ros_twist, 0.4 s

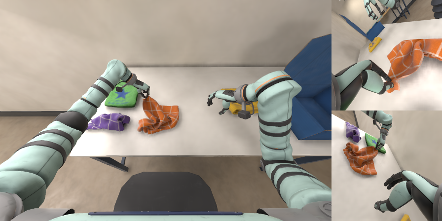R 412 -210 187, 0 0 -100, 82 57 0, 44, tips 12 11 105, 18 68 106, 3 68 106. L 571 118 82, 0 -2 -100, -5 100 -2, 0, tips 13 -34 103, 14 -45 105, 5 -38 53. Base. Head 0 48. Camera 133 0 565, 58 0 -82, 0 -100 0

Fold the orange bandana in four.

right_twist: {linear: {x: 0.000, y: 0.000, z: 0.000}, angular: {x: 0.00, y: 0.00, z: 0.00}}
right_gripper: {position: 0.044}
right_thumb: {thumb_x: 0.000, thumb_y: 0.000, thumb_z: 0.000}
right_index: {index_x: 0.000, index_y: 0.000, index_z: 0.000}
right_middle: {middle_x: 0.000, middle_y: 0.000, middle_z: 0.000}
left_twist: {linear: {x: 0.092, y: 0.007, z: 0.012}, angular: {x: 0.02, y: 0.00, z: 0.09}}
left_gripper: {position: 0.000}
left_thumb: {thumb_x: 0.000, thumb_y: 0.000, thumb_z: 0.000}
left_index: {index_x: 0.000, index_y: 0.000, index_z: 0.000}
left_middle: {middle_x: 0.000, middle_y: 0.000, middle_z: 0.000}
cmd_vel: {linear: {x: 0.000, y: 0.000}, angular: {z: 0.000}}
head: {pan: 0.00, tilt: 0.00}
